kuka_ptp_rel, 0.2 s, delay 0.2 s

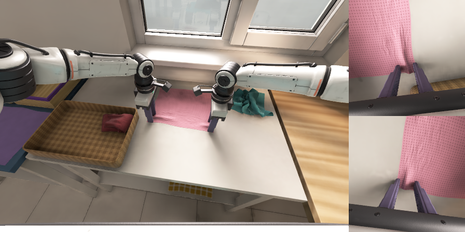R joints 84 30 -106 84 87 -71 -25, 504 -158 774, 0 0 -100, 98 -18 0, 39. L joints 90 13 -117 64 102 -66 -52, 553 102 774, 0 0 -100, -98 18 0, 35. Torso joints 336. Base. Head 0 52. Camera 143 0 1298, 62 0 -79, 0 -100 0

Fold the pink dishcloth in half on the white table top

R: PTP_REL {A1 -0.04, A2 -0.46, A3 0.06, A4 -0.83, A5 0.21, A6 -0.27, A7 -0.42}
R: GRIP(25.7)
L: PTP_REL {A1 -0.36, A2 -0.49, A3 0.34, A4 -1.41, A5 0.49, A6 -0.63, A7 -0.98}
L: GRIP(28.1)
